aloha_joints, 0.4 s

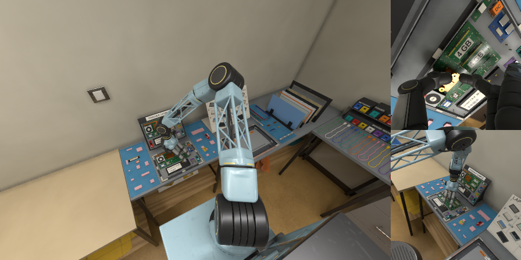R joints 30 63 46 109 -67 50 -162, 649 38 24, -10 -8 -99, -77 -63 12, 13, tips 0 -19 158, 30 118 163, 0 16 160, -30 123 159. Torso joints 562. Base. Camera 12 168 934, 62 -30 -72, -44 -90 0
[0.521, 1.097, 0.810, 1.898, -1.165, 0.870, -2.829, 0.08, 0.000, -0.019, 0.158, 0.030, 0.118, 0.163, 0.000, 0.016, 0.160, -0.030, 0.123, 0.159, 0.562, 0.000, 0.000, 0.000]

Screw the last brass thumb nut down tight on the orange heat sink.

[0.521, 1.095, 0.808, 1.898, -1.160, 0.867, -2.809, 0.03, 0.000, -0.019, 0.158, 0.030, 0.125, 0.156, 0.000, 0.009, 0.160, -0.030, 0.124, 0.157, 0.562, 0.000, 0.000, 0.000]
